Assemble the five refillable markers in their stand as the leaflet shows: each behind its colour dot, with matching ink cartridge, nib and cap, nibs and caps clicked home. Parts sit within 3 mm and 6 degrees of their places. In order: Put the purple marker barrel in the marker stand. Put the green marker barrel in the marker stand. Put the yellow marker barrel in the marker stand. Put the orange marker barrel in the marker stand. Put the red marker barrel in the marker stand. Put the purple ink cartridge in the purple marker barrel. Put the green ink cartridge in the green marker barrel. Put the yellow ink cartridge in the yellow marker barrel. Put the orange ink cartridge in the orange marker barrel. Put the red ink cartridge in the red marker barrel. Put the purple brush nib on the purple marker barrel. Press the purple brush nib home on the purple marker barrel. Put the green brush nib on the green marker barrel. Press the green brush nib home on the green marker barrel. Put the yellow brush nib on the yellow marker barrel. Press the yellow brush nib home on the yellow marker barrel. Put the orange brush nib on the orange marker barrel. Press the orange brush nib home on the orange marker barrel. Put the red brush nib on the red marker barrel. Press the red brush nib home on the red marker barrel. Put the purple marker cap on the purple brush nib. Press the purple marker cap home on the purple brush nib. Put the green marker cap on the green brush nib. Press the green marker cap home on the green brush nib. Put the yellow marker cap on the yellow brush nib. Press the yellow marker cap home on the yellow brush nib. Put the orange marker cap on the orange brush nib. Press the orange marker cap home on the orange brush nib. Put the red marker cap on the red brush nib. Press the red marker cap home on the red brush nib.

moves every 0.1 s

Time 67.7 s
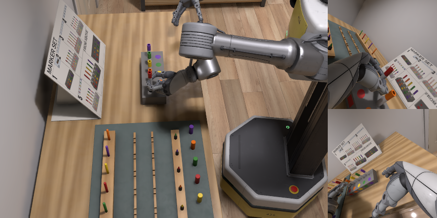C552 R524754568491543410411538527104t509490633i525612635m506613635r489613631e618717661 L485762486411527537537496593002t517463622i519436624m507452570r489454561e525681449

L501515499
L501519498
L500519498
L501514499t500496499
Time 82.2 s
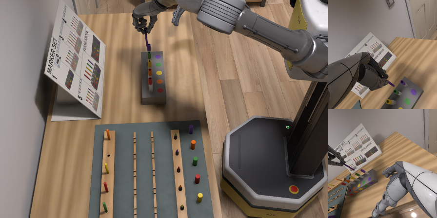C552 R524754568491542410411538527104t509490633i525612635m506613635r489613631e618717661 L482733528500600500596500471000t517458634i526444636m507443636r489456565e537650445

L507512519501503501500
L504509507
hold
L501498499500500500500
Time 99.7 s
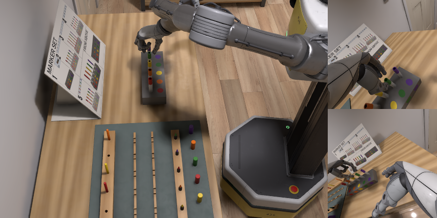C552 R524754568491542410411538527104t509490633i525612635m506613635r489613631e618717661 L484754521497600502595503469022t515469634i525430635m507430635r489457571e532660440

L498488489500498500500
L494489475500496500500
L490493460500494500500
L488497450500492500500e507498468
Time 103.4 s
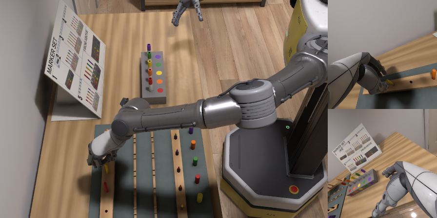C552 R523754568491543410411538527104t509490633i525612635m506613635r489613631e618717661 L453758397500600500592500540022t515469634i525430635m507430635r489457571e554673385

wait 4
L501505500
L501511499
L501515499
L502515499t500498500i500501500m500501500
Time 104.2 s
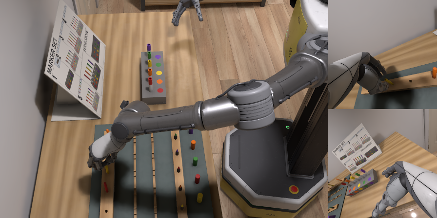C552 R523754568491543410411538527104t509490633i525612635m506613635r489613631e618717661 L453762397500600500592500540022t515469634i525430635m507430635r489457571e553675386

L502511500t501495500i500504500m500504500
L501505501t501495500i500504500
L501501501t501495500i500505500m500504500
Lt501496500i500505500m500504500
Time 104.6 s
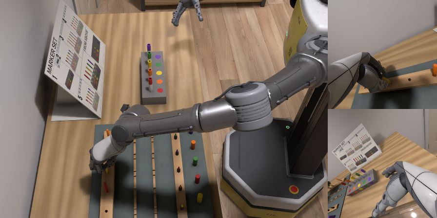C552 R523754568491543410411538527104t509490633i525612635m506613635r489613631e618717661 L453766397500600500592500540012t516463634i525435635m507434635r489457571e552677386

Lt501496500i500505500m500504500
Lt501496500i500505500m500504500
Lt501496500i500505500m500504500
Lt501496500i500505500m500504500
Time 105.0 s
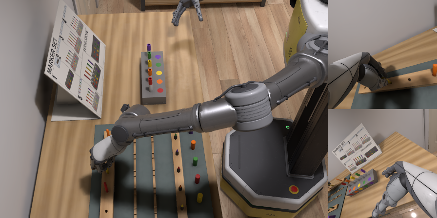C552 R523754568491543410411538527104t509490633i525612635m506613635r489613631e618717661 L453766397500600500592500540002t517458634i526441636m507439635r489457571e552677386

Lt501496500i500504500m500505500
Lt500498499i500501499m500501499
Lt500496498i499501499m500501499r500500498
Lr500500497
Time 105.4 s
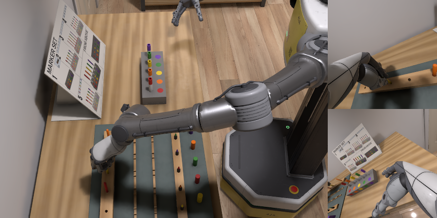C552 R523754568491543410411538527104t509490633i525612635m506613635r489613631e618717661 L453766397500600500592500540000t517457634i526443635m507441635r489457571e552676386

Lt500495499i499503500m500503499r500500497
L502493500r500500497
L502485500
L501476500
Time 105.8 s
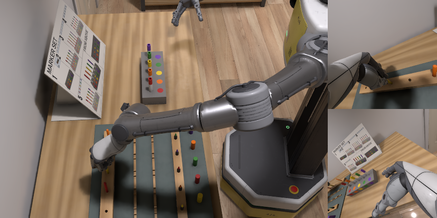C552 R523754568491543410411538527104t509490633i525612635m506613635r489613631e618717661 L453764397500600500592500540000t517457635i525443636m507441635r489457567e553675386

L501470500i500503499r500499499
L502463503
L504456509500501500500e507482501
L507456521500504500500e507480503
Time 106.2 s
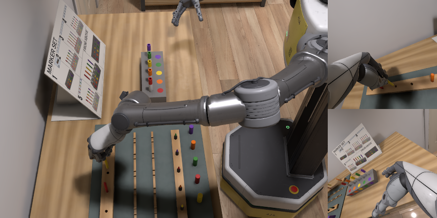C552 R523754568491543410411538527104t509490633i525612635m506613635r489613631e618717661 L453749398500600500592500540000t517457635i526444636m507441635r489456566e557670385

L512464534500507500500e505482504
L515476545500508500500
L516486551500509500500
L517492553500510499500
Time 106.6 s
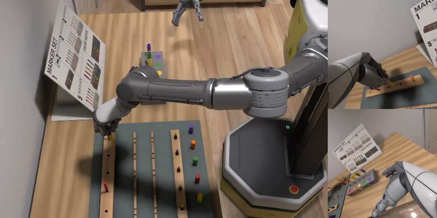C552 R524754568491543410411538527104t509490633i525612635m506613635r489613631e618717661 L458738415499600500596501530000t517457635i526444636m507441635r489456566e559663386

L517493553500510499500
L517493554500510500500e492489515
L518494553500510500500e491489517
L518493553500511499500e490490518
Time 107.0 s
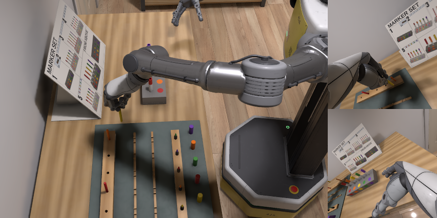C552 R523754568491543410411538527104t509490633i525612635m506613635r489613631e618717661 L464736437499600499599501516000t517457635i526444636m507441635r489456566e557658391

L518493553500510499500
L517494553501510500500
L517495553501510500500
L517495553500510500500
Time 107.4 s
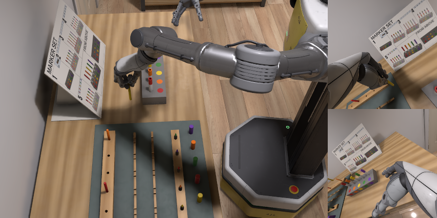C552 R523754568491543410411538527104t509490633i525612635m506613635r489613631e618717661 L471734460499600500600501501000t517457635i526444636m507441635r489456566e553655398

L518496553500510500500e486492527
L518497553500511500500e487492529
L518498553501510500500e486494530
L517498552501510500500e486497530
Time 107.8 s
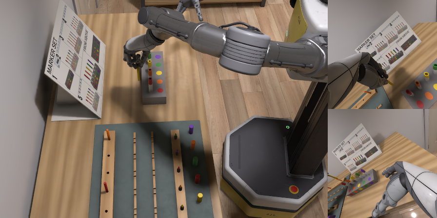C552 R524754568491543410411538527104t509490633i525612635m506613635r489613631e618717661 L477733482499600499599501487000t517457635i526444636m507441635r489456566e547651410

L517499552500510500500e486498532
L517500551500510500500e486499533
L516502548501509500500e487500532
L513506537501507500500
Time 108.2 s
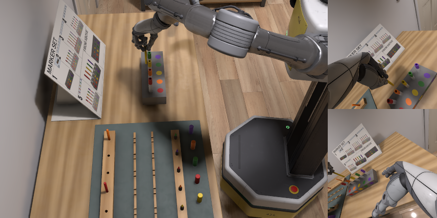C552 R523754568491543410411538527104t509490633i525612635m506613635r489613631e618717661 L483733504499600499596501473000t517457635i526444636m507441635r489456566e542650423

L508511522501505500500
L504510509t501495498i499502499
hold
hold
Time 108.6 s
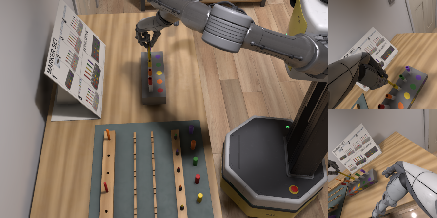C552 R523754568491543410411538527104t509490633i525612635m506613635r489613631e618717661 L485737510499600500595501469000t517456634i526444636m507441635r489456566e539651427

hold
hold
hold
hold
L501500497
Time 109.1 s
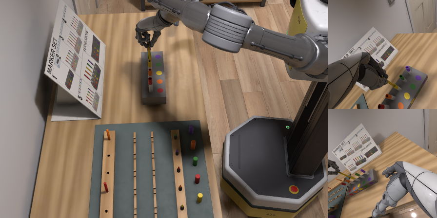C552 R524754568491542410411538527104t509490633i525612635m506613635r489613631e618717661 L485737510499600500595501469000t517456634i526444636m507441635r489456566e540651427

hold
hold
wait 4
L500500500
L499501501
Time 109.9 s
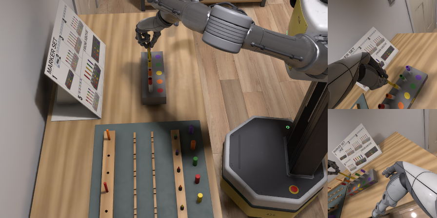C552 R524754568491543410411538527104t509490633i525612635m506613635r489613631e618717661 L485737510499600500595501469000t517456634i526444636m507441635r489456566e539651427

L499503500
L500504499
L501505499
L501505499
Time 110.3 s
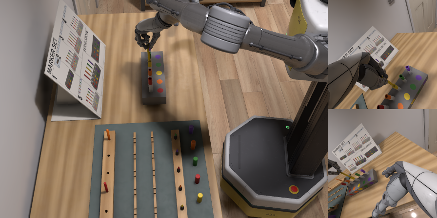C552 R523754568491543410411538527104t509490633i525612635m506613635r489613631e618717661 L484739510499600500595501469000t517456634i526444636m507441635r489456566e539652428

L501504498
L501501498
hold
hold
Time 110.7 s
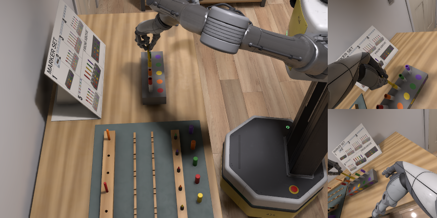C552 R524754568491543410411538527104t509490633i525612635m506613635r489613631e618717661 L484740510499600500595501469000t517456634i526444636m507441635r489456566e538653428

L503504498501500502500
L504511497502500504500
L504521497502500504500
L503527498
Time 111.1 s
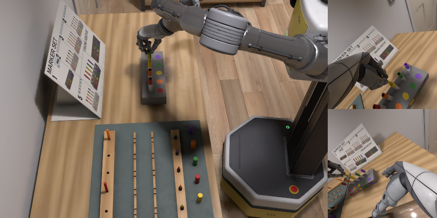C552 R524754568491543410411538527104t509490633i525612635m506613635r489613631e618717661 L485746510495600502595505469000t517456634i526444636m507441635r489456566e538654428

L502528498e492511509
L501523499t500496499e493510508
L501514499t500499500i500498500m500499500r500500501
L501506499t499507500i500490501m500494500r500501504
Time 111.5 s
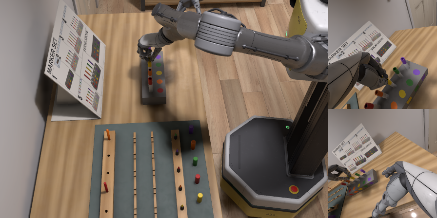C552 R523754568491542410411538527104t509490633i525612635m506613635r489613631e618717661 L485754510495600502595505469000t517457634i526443636m507440636r489456566e535658430

Lt498511500i501486501m500490500r500501505
Lt498511500i501487500m500491500
Li500494499r500500502
Li499499499
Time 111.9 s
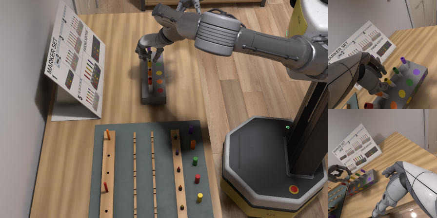C552 R524754568491543410411538527104t509490633i525612635m506613635r489613631e618717661 L485755510495600502595506469022t515468634i526429636m507430635r489457571e535658430

hold
L501498498
L499493495
L496488489500498500500
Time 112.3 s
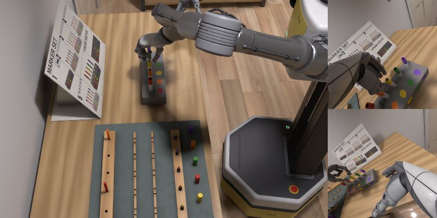C552 R523754568491542410411538527104t509490633i525612635m506613635r489613631e618717661 L485753509495600502595506469022t515469634i526430635m507430635r489457571e535658430

L490488474500496500500
L484493460500493499500
L479498450500492499500
L476499447500491499500
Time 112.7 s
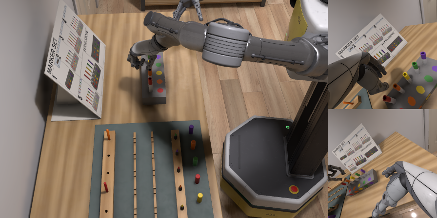C552 R524754568491543410411538527104t509490633i525612635m506613635r489613631e618717661 L478751492495600501598505478022t515469634i526430635m507430635r489457571e539657420

L476500446500491499500e508506473
L476500446500491499500e508506475
L476500446500491499500e508508477
L476500446500491499500
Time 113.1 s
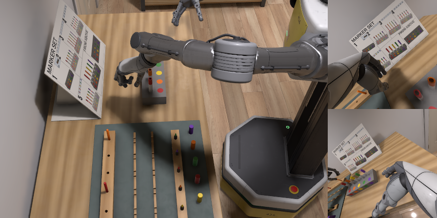C552 R524754568491543410411538527104t509490633i525612635m506613635r489613631e618717661 L468751470497600501600503491022t515469634i526430635m507430635r489457571e543660408

L477501446500490499500
L477501446499490499500
L476501446499491499500
L476501447500491499500
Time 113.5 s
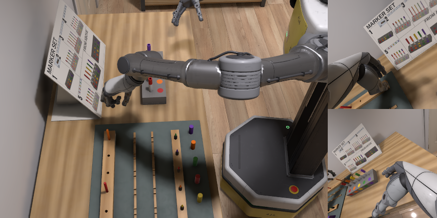C552 R524754568491543410411538527104t509490633i525612635m506613635r489613631e618717661 L458752448499600500600500505022t515469634i526430635m507430635r489457571e546665400

L477505449500491500500e501513490
L480509453500492500500e498513494
L486514467500494500500
L493516482
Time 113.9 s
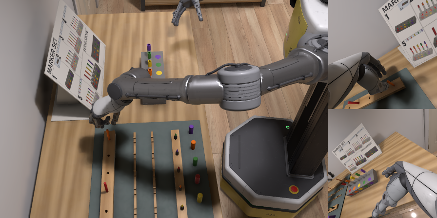C552 R523754568491543410411538527104t509490633i525612635m506613635r489613631e618717661 L451756431501600501599499515022t515469634i526430635m507430635r489457571e546670396

L498512494
hold
hold
hold
